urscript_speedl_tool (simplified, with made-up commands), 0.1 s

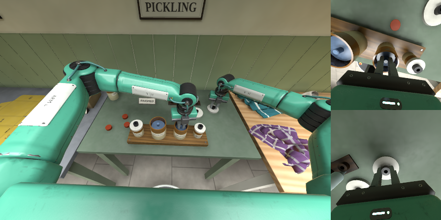R 339 564 534, 0 100 1, 97 0 -26, 23. L 81 479 319, 0 100 0, 100 0 8, 13. Base. Camera 589, 0 74 67, 100 0 0

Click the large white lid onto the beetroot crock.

right: speedl(in_tool([0.000, 0.000, 0.000, 0.00, 0.00, 0.00]), a=5)
right: rq_move(215)
left: speedl(in_tool([0.000, 0.000, 0.000, 0.00, 0.00, 0.00]), a=5)
left: rq_move(191)
set_base([0.000, 0.000, 0.00])
